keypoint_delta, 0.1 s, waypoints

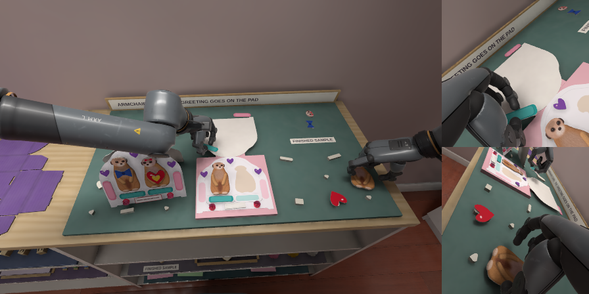R 401 510 319, -3 100 0, -94 -2 34, 37, tips 17 10 114, 27 83 115, 6 44 75, -13 40 66. L -39 495 403, 18 97 -18, -30 -12 -95, 3, tips 17 -31 108, 25 -58 109, 6 -44 68, -13 -41 61. Base. Camera 555, 0 77 63, 100 0 0

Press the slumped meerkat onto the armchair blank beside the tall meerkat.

R500500500504500499495500501t500500500i500500500m500500500r500500500 L561501396516502527503500521t501495498i500505497m500500499r500499498 B500500500
